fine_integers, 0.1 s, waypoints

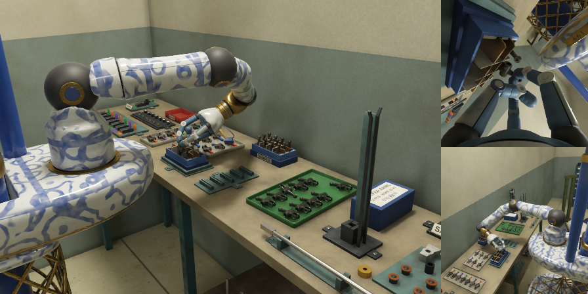R 404 157 87, -86 18 -48, -51 -14 85, 14, tips 0 27 102, 7 2 143, -10 3 144. Base. Camera -178 -898 539, 53 77 -37, 81 -58 -4
40413,15704,8673,16678,-16130,-11621,1422,0,2691,10160,749,245,14290,-1009,305,14379,0,0,0

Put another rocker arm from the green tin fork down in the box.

40576,15588,8073,16476,-16226,-11321,0,0,2717,10210,333,231,14089,-571,276,14174,14,56,4
